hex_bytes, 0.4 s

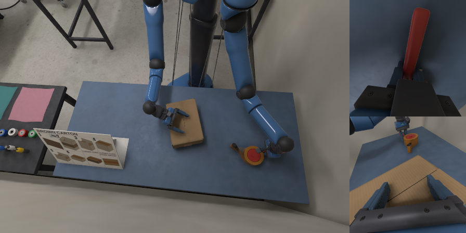R -2 945 301, 82 51 -25, -29 0 -96, 94. L 469 1050 152, 0 100 0, -1 0 -100, 26. Base. Camera 1067, -6 94 34, 100 6 0

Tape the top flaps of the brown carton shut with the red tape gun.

8008008008008008000007EB7E574E7EB80881DFF0800800800
